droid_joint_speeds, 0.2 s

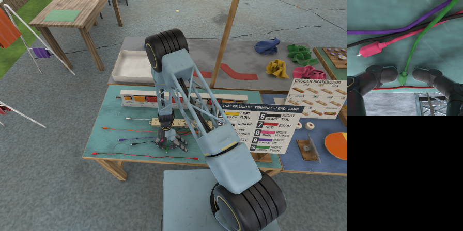R joints -27 66 0 112 23 21 99, 444 231 855, -33 -1 -94, -8 -100 4, 23, tips 0 -24 157, 30 125 157, 0 22 160, -30 125 157. Torso joints 770. Base. Head -2 57. Camera 10 201 1908, 55 -2 -83, -3 -100 0

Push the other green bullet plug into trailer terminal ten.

[0.00, 0.00, 0.00, 0.00, 0.00, 0.00, 0.00, 0.86, 0.000, 0.006, -0.001, 0.000, 0.000, 0.000, 0.000, -0.010, 0.000, 0.000, 0.000, 0.000, 0.000, 0.000, 0.000, 0.00, 0.00, 0.00]
